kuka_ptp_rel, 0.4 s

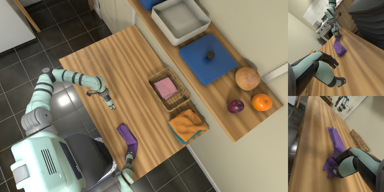R joints 20 60 -51 135 42 -62 47, 323 -141 11, 4 4 -100, 71 70 5, 0, tips 14 37 100, 17 50 104, 4 50 103. L joints 30 66 -29 119 112 -77 -16, 388 209 102, 0 0 -100, -17 99 0, 39, tips 12 -13 104, 18 -65 105, 3 -66 105. Torso joints 256. Base. Camera 345 -118 1221, 23 22 -95, 84 -54 8

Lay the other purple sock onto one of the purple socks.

R: PTP_REL {A1 0.77, A2 -0.78, A3 -0.20, A4 -0.67, A5 0.43, A6 -0.46, A7 0.01}
R: SET_thumb({thumb_x 0.0, thumb_y 5.0, thumb_z -2.3})
R: SET_index({index_x -0.2, index_y -3.4, index_z -1.2})
R: SET_middle({middle_x -0.1, middle_y -2.5, middle_z -0.6})
L: PTP_REL {A1 0.04, A2 -0.03, A3 -0.02, A4 -0.07, A5 0.03, A6 -0.03, A7 -0.02}
L: GRIP(39.3)
